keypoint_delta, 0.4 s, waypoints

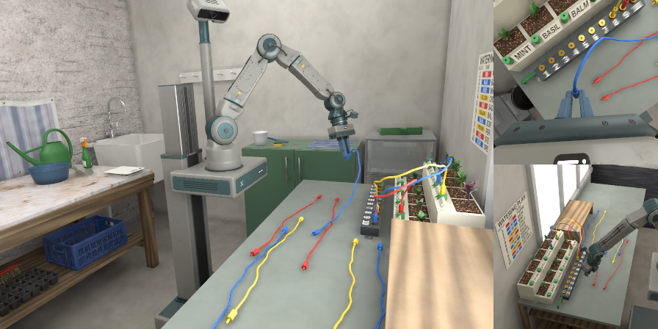R 401 292 1313, 17 95 -26, -83 -1 -56, 13. Base. Camera 472, -1 23 97, 100 6 0

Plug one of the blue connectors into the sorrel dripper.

R587492412547466459573466467
